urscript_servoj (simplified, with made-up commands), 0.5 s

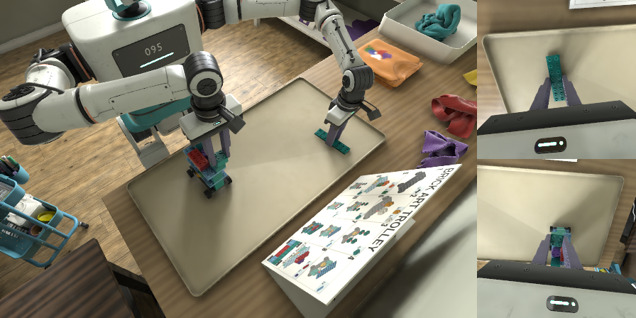R joints 111 11 -94 83 -70 93 -108, 451 0 195, 0 0 -100, -1 -100 0, 30. L joints 95 57 -106 80 95 -79 31, 513 401 21, 0 0 -100, 16 -99 0, 31. Torso joints 259. Base. Camera 804 -149 761, -47 27 -84, 56 83 -5
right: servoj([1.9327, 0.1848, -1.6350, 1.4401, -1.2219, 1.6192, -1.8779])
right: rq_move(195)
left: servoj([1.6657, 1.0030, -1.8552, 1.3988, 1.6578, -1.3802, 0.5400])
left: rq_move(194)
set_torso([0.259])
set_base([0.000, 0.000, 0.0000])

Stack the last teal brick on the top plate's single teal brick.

right: servoj([1.9060, 0.2150, -1.6357, 1.5379, -1.2451, 1.5900, -1.9088])
right: rq_move(214)
left: servoj([1.6629, 1.0029, -1.8567, 1.3991, 1.6563, -1.3764, 0.5407])
left: rq_move(255)
